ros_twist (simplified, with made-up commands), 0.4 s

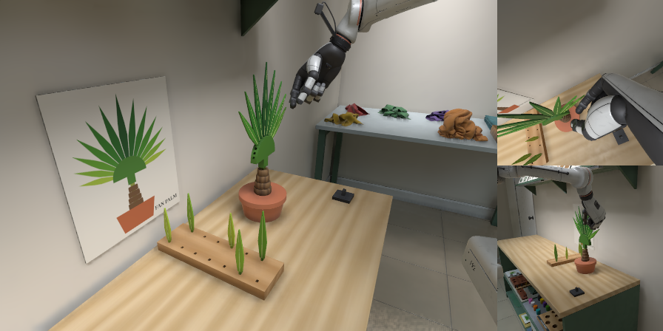R 579 -402 1142, 24 69 -68, 54 -68 -50, 4, tips 21 48 176, 23 85 178, 9 62 105, -14 57 94, -31 55 84. Base. Camera 490 480 1315, 24 -88 -40, -96 -26 -1

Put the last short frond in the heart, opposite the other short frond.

twist: {linear: {x: -0.001, y: 0.123, z: -0.042}, angular: {x: -0.21, y: 0.58, z: -0.35}}
gripper: {position: 0.005}
thumb: {thumb_x: 0.000, thumb_y: 0.000, thumb_z: 0.000}
index: {index_x: 0.000, index_y: 0.000, index_z: 0.000}
middle: {middle_x: 0.000, middle_y: 0.000, middle_z: 0.000}
ring: {ring_x: 0.000, ring_y: 0.000, ring_z: 0.000}
little: {little_x: 0.000, little_y: 0.000, little_z: 0.000}
cmd_vel: {linear: {x: 0.000, y: 0.000}, angular: {z: 0.000}}
